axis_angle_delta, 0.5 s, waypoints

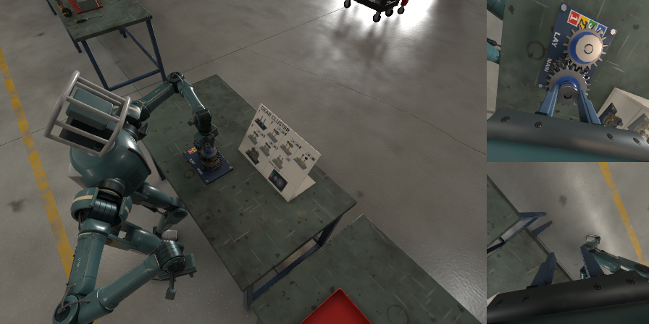R 335 -417 244, 0 0 -100, -98 -22 0, 47. L 385 213 157, 0 0 -100, 74 67 0, 36. Base. Camera 537 -678 1213, 1 60 -80, 100 -3 -1

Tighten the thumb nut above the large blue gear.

right position: 0.0 0.0 -0.1; rotation: -0.11 -0.98 0.15 0.5
left position: -0.1 0.0 0.0; rotation: 0.00 0.17 -0.99 2.9; gripper: 4.7
base: 0.0 0.0 0.0
